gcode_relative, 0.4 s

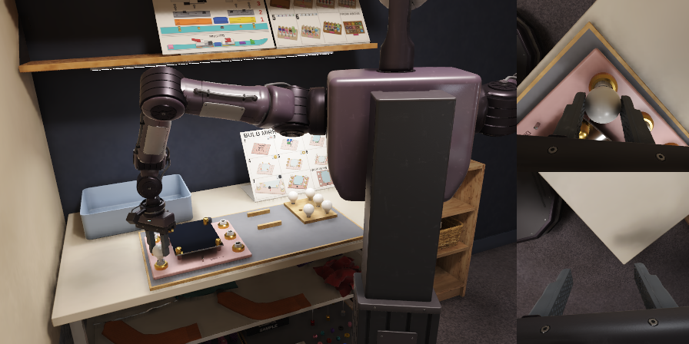R 462 -217 921, 0 0 -100, 99 -14 0, 69. L 103 621 861, 0 0 -100, 33 94 0, 38. Base. Camera -868 169 1459, 93 14 -34, 14 -99 -4

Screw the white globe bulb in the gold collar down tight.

T2 G91 G1 X-0.3 Y0.0 Z-0.6 A-0.2 B0.2 C-51.1 S36.0
